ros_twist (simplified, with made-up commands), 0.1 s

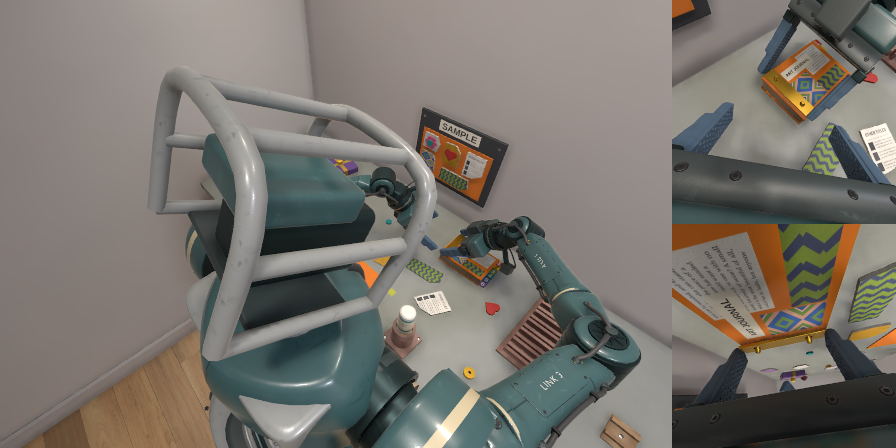R 563 35 48, -1 68 -74, -100 -3 -1, 89. L 526 93 83, 41 -57 -71, -81 -59 0, 110. Base. Camera -54 -208 774, 42 53 -73, 75 -66 -4

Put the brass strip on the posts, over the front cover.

right_twist: {linear: {x: 0.002, y: 0.005, z: 0.000}, angular: {x: 0.02, y: 0.02, z: -0.02}}
right_gripper: {position: 0.099}
left_twist: {linear: {x: 0.000, y: 0.000, z: 0.000}, angular: {x: 0.00, y: 0.00, z: 0.00}}
left_gripper: {position: 0.110}
cmd_vel: {linear: {x: 0.000, y: 0.000}, angular: {z: 0.00}}
